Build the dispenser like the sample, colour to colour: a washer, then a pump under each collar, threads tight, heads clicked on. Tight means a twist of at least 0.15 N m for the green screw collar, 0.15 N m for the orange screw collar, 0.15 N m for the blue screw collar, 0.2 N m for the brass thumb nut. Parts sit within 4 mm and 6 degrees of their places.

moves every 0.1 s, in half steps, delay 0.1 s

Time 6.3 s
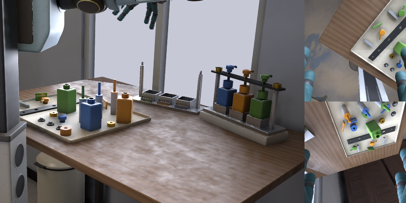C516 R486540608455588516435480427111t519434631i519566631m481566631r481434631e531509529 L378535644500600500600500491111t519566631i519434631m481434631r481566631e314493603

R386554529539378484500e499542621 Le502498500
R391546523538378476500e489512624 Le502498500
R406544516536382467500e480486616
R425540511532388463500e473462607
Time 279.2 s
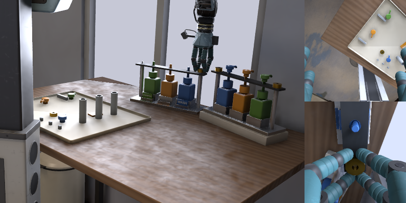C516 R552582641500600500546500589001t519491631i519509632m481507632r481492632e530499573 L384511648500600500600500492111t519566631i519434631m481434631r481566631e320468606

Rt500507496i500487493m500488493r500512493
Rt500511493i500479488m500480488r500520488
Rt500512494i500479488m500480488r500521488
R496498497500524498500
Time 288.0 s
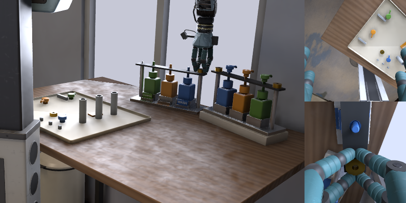C516 R552582641500600500548500588000t519493631i519506632m481507631r481494631e530499572 L384511648500600500600500492111t519566631i519434631m481434631r481566631e320468606

R496500497500616500500t500515492i500477486m500476486r500523486
R496500497500642500500
R496500497500654500500r500522487e497496508
R496500497500658500500
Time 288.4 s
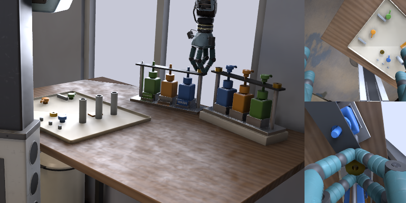C516 R552582641500600500592500539000t519494630i519505631m481506631r481496631e530499573 L384511648500600500600500492111t519566631i519434631m481434631r481566631e320468606

R496500497500658500500
R496500497500658500500
R496500497500658498500
R496500497500658498500e497492508
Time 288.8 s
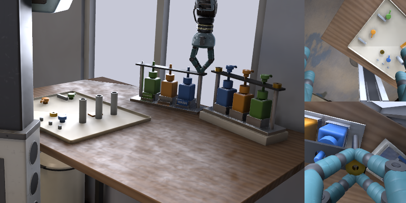C516 R551582641500600500589500455000t519494630i519505631m481506631r481496631e530498573 L384511648500600500600500492111t519566631i519434631m481434631r481566631e320468606

R496500497500658498500
R496500497500658500500
R496500497500658500500
R496500497500658500500
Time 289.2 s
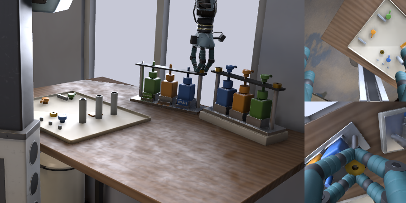C516 R551582641500600500524500403000t519494630i519504631m481506631r481496631e530497574 L384511648500600500600500492111t519566631i519434631m481434631r481566631e320468606

R496500497500660498500
R496500497500660498500
R496500497500660498500
R496500497500658500500e495490507
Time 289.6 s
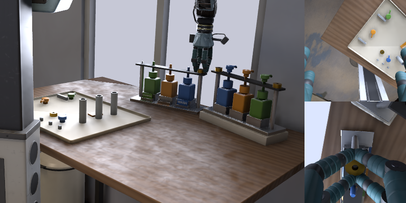C516 R551582641500600500441500419000t519494630i519504631m481506631r481496631e530497573 L384511648500600500600500492111t519566631i519434631m481434631r481566631e320468606

R496500497500658500500
R498500498500658500500
R498500498500658500500m500477487
R498500498500658500500
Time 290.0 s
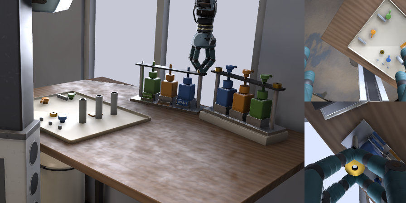C516 R551582641500600500400500492000t519494630i519504631m481506631r481496631e529496574 L384511648500600500600500492111t519566631i519434631m481434631r481566631e320468606

R496500497500658500500
R496500497500660500500
R496500497500660498500
R496500497500658498500
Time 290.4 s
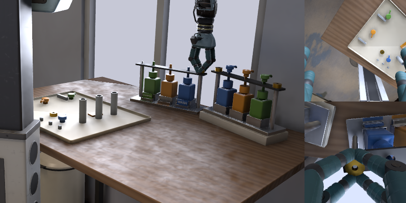C516 R551582641500600500429500571000t519494630i519504631m481506631r481496631e529496575 L384511648500600500600500492111t519566631i519434631m481434631r481566631e320468606

R496500497500632500500
R496500497500586500500
hold
hold
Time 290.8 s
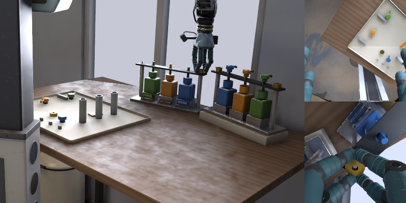C516 R552583641500600500479500598000t519494630i519504631m481506631r481496631e529496575 L384511648500600500600500492111t519566631i519434631m481434631r481566631e320468606

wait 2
Rt499513493i500479487m500478487r500521487
Rt499508496i500486492m500485491r500514492
Rt500497499i500501498m500500497r500499498
Rt500489501i500512500m500510500r500488500
Ri500513500m500511500r500488500
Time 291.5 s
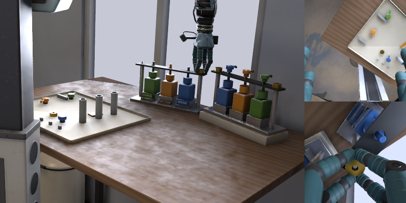C516 R551583641500600499481501598000t519492630i519506630m481507630r481494630e529496575 L384511648500600500600500492111t519566631i519434631m481434631r481566631e320468606

Rt500492501i500511501r500488501
hold
Rr500497500
R498500498502494500500
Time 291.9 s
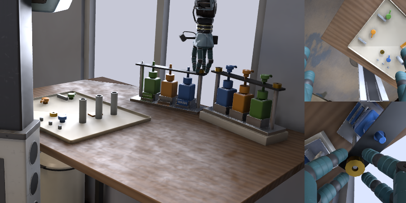C516 R551582641500600500481500598018t519483631i519517631m481517631r481482631e529496575 L384511648500600500600500492111t519566631i519434631m481434631r481566631e320468606

R498498498502454500500r500501500
R498496498500406500500e497494504
R498496498500368500500
R498496498500350500500
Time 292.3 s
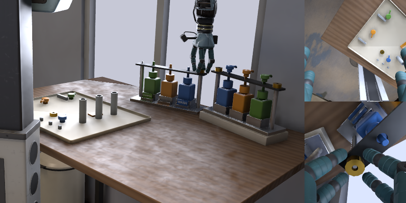C516 R551582641500600500454500589019t519482631i519518631m481518631r481482631e529495575 L384511648500600500600500492111t519566631i519434631m481434631r481566631e320468606

R498496498500344500500
R498496498500342500500
R496498497500342500500
R496498497500342500500
